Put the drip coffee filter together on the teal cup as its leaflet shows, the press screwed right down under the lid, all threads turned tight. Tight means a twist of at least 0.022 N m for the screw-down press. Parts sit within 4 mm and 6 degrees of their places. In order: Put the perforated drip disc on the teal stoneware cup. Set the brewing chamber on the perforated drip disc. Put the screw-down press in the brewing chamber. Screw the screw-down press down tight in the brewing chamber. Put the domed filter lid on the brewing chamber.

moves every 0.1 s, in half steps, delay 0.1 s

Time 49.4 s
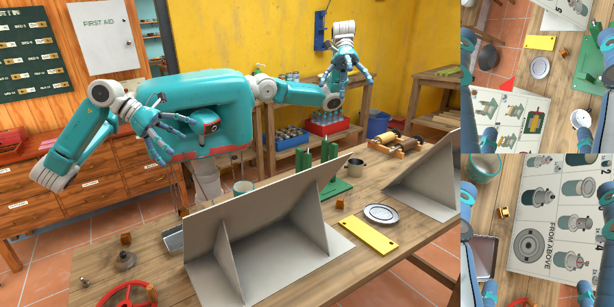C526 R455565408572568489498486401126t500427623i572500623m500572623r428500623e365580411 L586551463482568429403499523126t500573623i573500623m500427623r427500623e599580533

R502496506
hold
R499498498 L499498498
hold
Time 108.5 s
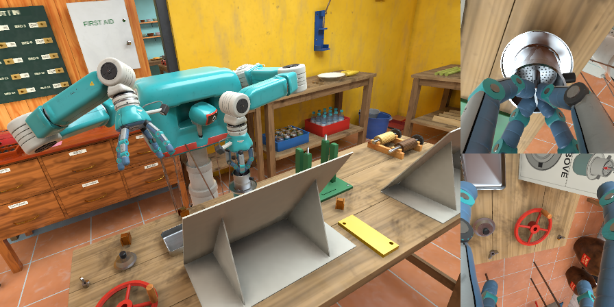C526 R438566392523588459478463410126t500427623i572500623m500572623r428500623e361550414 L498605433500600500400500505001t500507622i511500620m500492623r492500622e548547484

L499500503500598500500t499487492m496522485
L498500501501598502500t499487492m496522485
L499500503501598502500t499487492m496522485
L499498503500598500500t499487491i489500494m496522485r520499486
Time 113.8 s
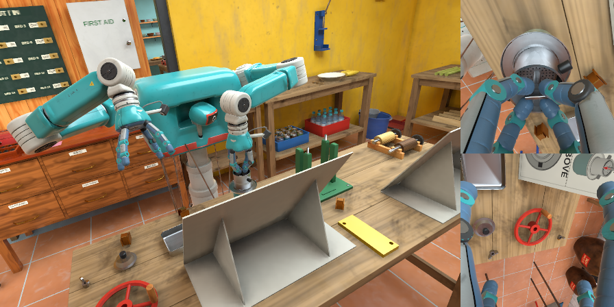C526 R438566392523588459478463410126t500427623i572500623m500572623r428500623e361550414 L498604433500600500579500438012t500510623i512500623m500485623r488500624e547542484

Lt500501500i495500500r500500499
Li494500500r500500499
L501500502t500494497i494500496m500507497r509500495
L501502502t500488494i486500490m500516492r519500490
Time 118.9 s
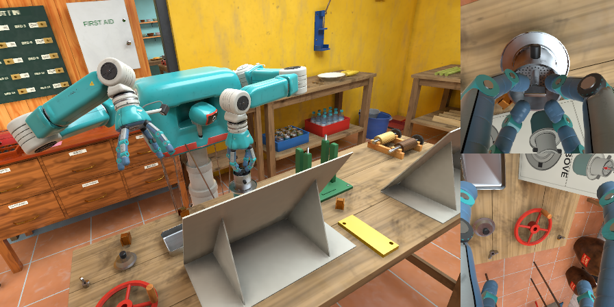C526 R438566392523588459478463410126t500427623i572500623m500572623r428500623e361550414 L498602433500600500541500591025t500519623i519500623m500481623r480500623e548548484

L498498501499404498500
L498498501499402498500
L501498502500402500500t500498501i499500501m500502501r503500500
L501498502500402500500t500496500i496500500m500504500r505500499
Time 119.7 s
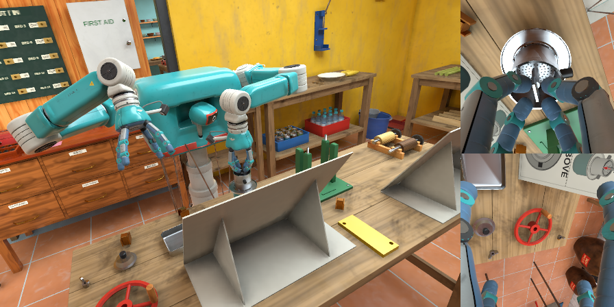C526 R438566392523588459478463410126t500427623i572500623m500572623r428500623e361550414 L498604433500600500424500565013t500513623i516500623m500486623r486500623e548548484

Lt500495500i502500500m500506500r505500500
L498498501t500495500m500506500r505500500
Lt500495500m500501500r506500500
Lt500497498i496500498m500506496r505500497
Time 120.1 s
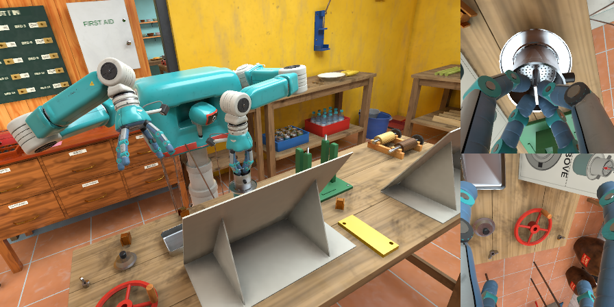C526 R438566392523588459478463410126t500427623i572500623m500572623r428500623e361550414 L498604433500600500422500562005t500508624i518500623m500489625r490500624e548548484

Lt500492495i487500494m500515491r513500492
Lt500487491i480500489m500523485r520500485
L499498503t500486491i482500490m500524484r522500485
L499500503t500487491i486500492r521500485
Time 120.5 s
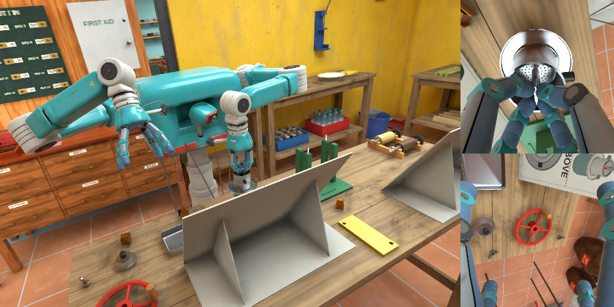C526 R438566392523588459478463410126t500427623i572500623m500572623r428500623e361550414 L498604433500600500422500562002t500506622i512500621m500491623r492500623e548548484

L501500502500502500500
L500500500500532500500m499522485
L500500500500570500500i487500493m499522485
L499500503501590502500
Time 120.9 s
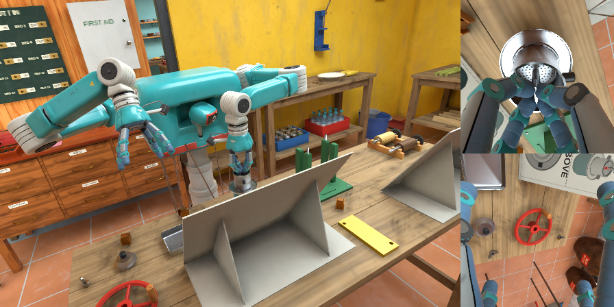C526 R438566392523588459478463410126t500427623i572500623m500572623r428500623e361550414 L498604433501600500439500579002t500506622i512500621m500491623r492500622e548548484

L499500503501596502500
L499500503501598502500m499522485
L499500503500598500500m499522485
L499500503500598500500m498522485
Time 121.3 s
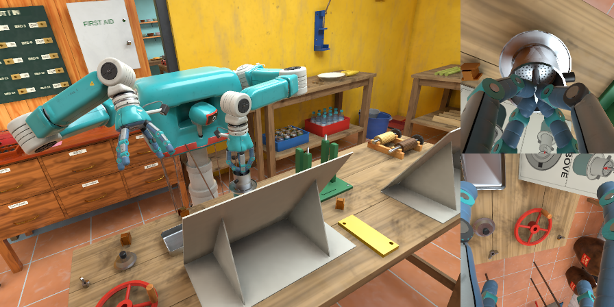C526 R438566392523588459478463410126t500427623i572500623m500572623r428500623e361550414 L498604433500600500505500600001t500506622i512500621m500491623r492500622e548549484

L499498503501598502500t499487492m498522485
L499498503501592502500t499487492m498522485
L499498503500558500500m498522484
L499498503500522500500t499487491m498522484
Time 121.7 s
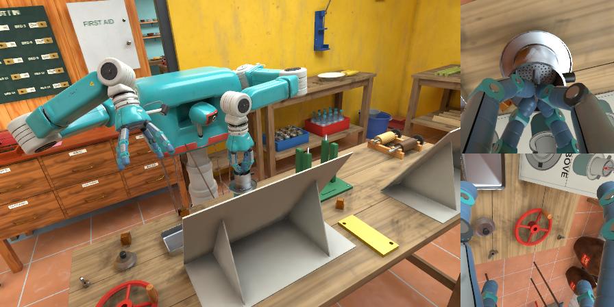C526 R438566392523588459478463410126t500427623i572500623m500572623r428500623e361550414 L498604433500600500561500579002t500506622i512500621m500491623r492500622e549550484

Lt499487491m497522484
Lt499487491m497522484
L499498503500500500500t499490494i490500495m498517489r516500489
Lt500497498i497500499m499506497r506500497
Lt500501500i501500500m500499500r499500500
Lt500502500i502500500m500498500r498500500
L500498500t500503500i503500500m500497500r497500500
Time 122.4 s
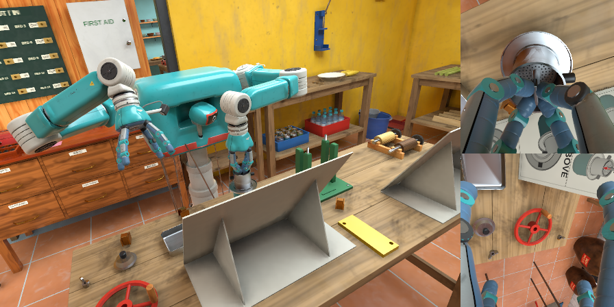C526 R438566392523588459478463410126t500427623i572500623m500572623r428500623e361550414 L498604433500600500563500578006t500508622i513500621m500489623r490500623e549550484

Lt500503500i504500500m500497500r497500500
Lt500503500r497500500
hold
L499496503t500505500i504500501m500496500r495500500
L500488500t500508500i506500501m500494500r493500500
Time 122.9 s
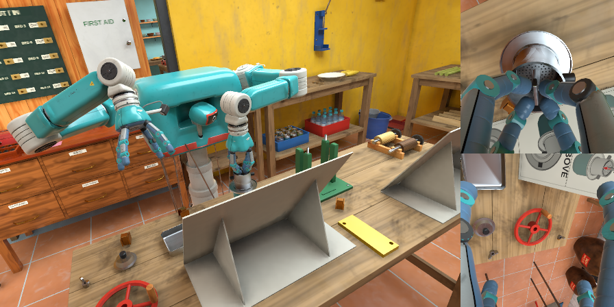C526 R438566392523588459478463410126t500427623i572500623m500572623r428500623e361550414 L498605433500600500563500578012t500512622i517500621m500486623r487500623e549550484

L502482499500492500500t500507501i504500502m500494500
L502486499500458500500i501500501
L500494500499424498500i499500501
L498498501499406498500t500501500
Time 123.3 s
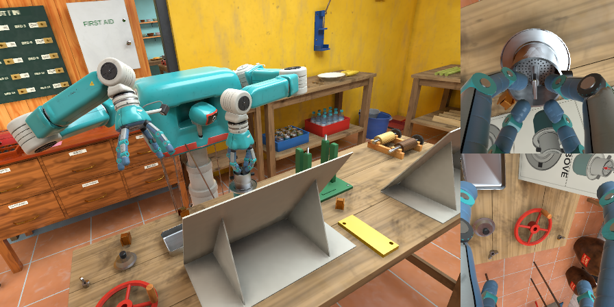C526 R438566392523588459478463410126t500427623i572500623m500572623r428500623e361550414 L499603433500600500545500589025t500519623i521500623m500481623r481500623e548549484

L498498501500404500500
L499498503500404500500
L501496502499402498500t500496500i496500500m500504500r503500500
L499496503499402498500t500495500i495500500m500505500r504500500
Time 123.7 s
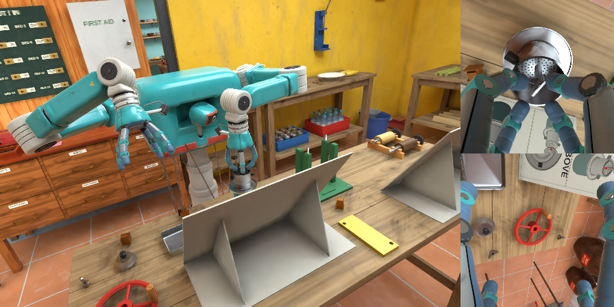C526 R438566392523588459478463410126t500427623i572500623m500572623r428500623e361550414 L498603433500600500476500597026t500520623i520500623m500480623r481500623e548548484

L499498503500406500500t500501500i495500500m500505500
L498504501500428500500t500502500i495500500m500505500r504500500
L498508501500454500500i495500500m500505500r504500500
L498506501500476500500i495500500m500505500r504500500
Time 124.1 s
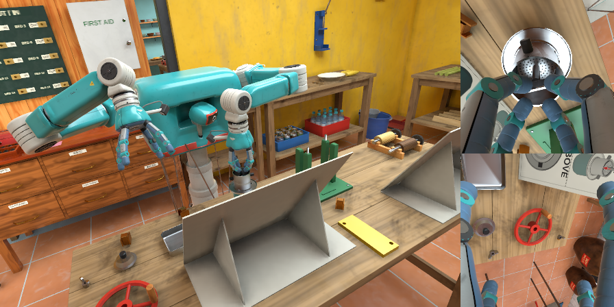C526 R438566392523588459478463410126t500427623i572500623m500572623r428500623e361550414 L498603433500600500426500567020t500519623i514500623m500486623r485500623e548548484

Li495500500m500505500r504500500
Li494500500m500506500r505500500
Li499500499m500504499r505500500
Li500500499m500500499r505500500
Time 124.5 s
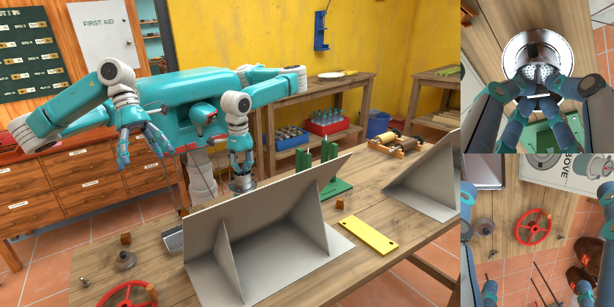C526 R438566392523588459478463410126t500427623i572500623m500572623r428500623e361550414 L498604433500600500421500562016t500519623i511500624m500490624r490500623e548548484

Lm500500499r505500500
Lr505500500
L499498503t500497499i494500497m500506497r505500497
L501500502t500491496i485500492m500515492r512500491
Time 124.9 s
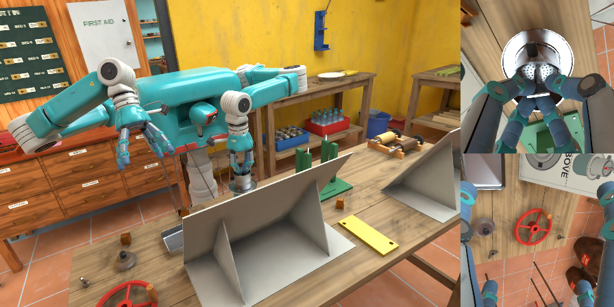C526 R438566392523588459478463410126t500427623i572500623m500572623r428500623e361550414 L498604433500600500422500562016t500519623i512500624m500489624r493500624e548548484

L501502502t500486493i478500486m500522486r519500485
L500500500500522500500t500486493i477500485m500522485r520500485
L498500501500560500500t500489494r521500485
L499500503500586500500t500491495r519500486
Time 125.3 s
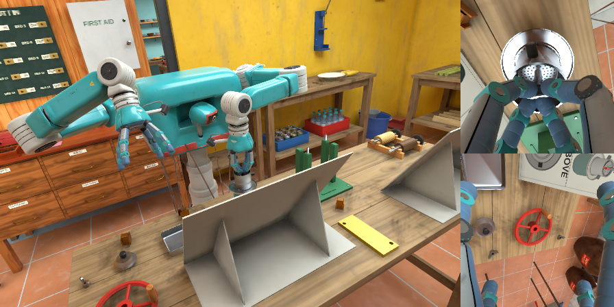C526 R438566392523588459478463410126t500427623i572500623m500572623r428500623e361550414 L498605433500600500430500571007t500513621i509500622m500492622r495500622e548548484

L499500503500596500500i479500486
L501500502501596502500
L501500502501596502500
L501498502500596500500
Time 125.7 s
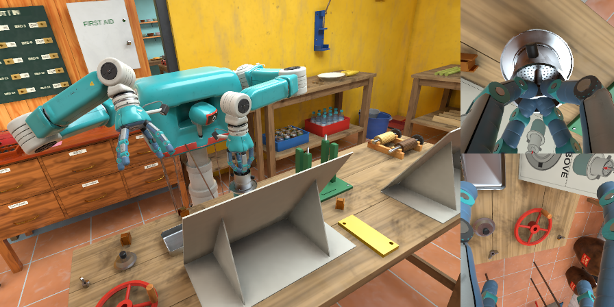C526 R438566392523588459478463410126t500427623i572500623m500572623r428500623e361550414 L498605433500600500491500600007t500513621i509500622m500492622r495500622e548549484

L499498503500598500500
L498498501501596502500
L498498501500568500500i479499486m499521486r519499487
L499498503500530500500i479499486m499521486r519499487
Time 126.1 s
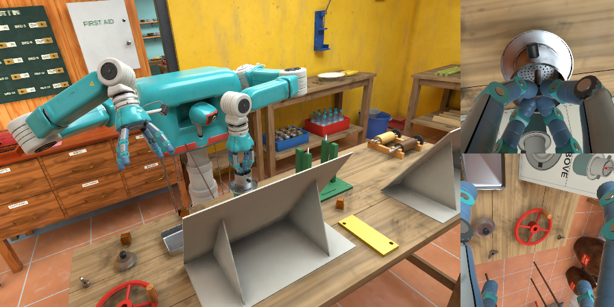C526 R438566392523588459478463410126t500427623i572500623m500572623r428500623e361550414 L498605433500600500557500582007t500513621i509500622m500492622r495500622e548550484

Li479499486m499521486r519499487
Li479498486m499521486r519498487
L499498503500500500500t500493496i480498487m499520487r518498488
Lt500497498i491499495m500509495r508499495
Lt500501500i501500500m500499500r499500500
L498492501t500502500i502500500m500498500r498500500
